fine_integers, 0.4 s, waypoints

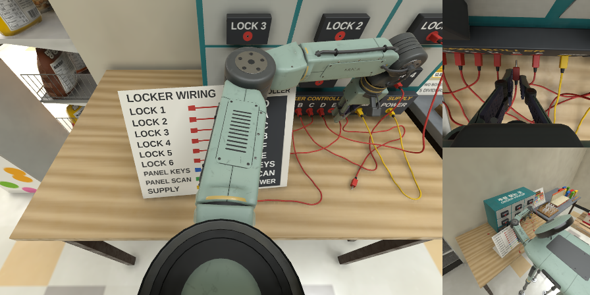R 726 -400 80, 24 1 -97, 2 -100 -1, 12. Base. Head 0 53. Camera 230 0 562, 60 0 -80, 0 -100 0
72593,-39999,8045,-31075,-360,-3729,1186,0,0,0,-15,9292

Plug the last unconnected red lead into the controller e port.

72809,-40022,6798,-31107,-366,-3803,28,35,-26,-2,-15,9289
